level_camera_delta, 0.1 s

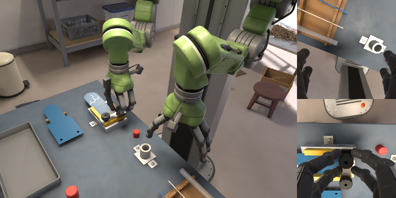R -71 489 559, -1 100 0, 67 0 -75, 16, tips 19 -16 147, 18 16 147, -18 16 146, -18 -16 147. L 100 434 375, 0 100 0, -88 0 48, 126, tips 18 74 147, 18 -74 147, -18 -74 147, -18 74 147. Base. Camera 1377, 3 62 78, 100 -5 0

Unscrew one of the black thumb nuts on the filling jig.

R500500500500561500500t500501500i500500500m500500500r500500500 L500500500 B500500500
